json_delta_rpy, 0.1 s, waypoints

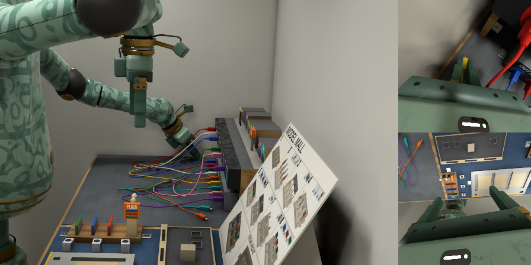R 325 -177 299, 0 0 -100, 0 -100 0, 110. L 584 538 16, 62 18 -76, 27 -96 -1, 11. Base. Camera 222 -1349 539, 19 96 -23, 98 -18 3

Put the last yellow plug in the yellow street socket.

{"right": {"position": {"x": -0.2, "y": 0.5, "z": 0.1}}, "left": {"position": {"x": -5.6, "y": -2.8, "z": 28.1}, "grip": 0.00}}
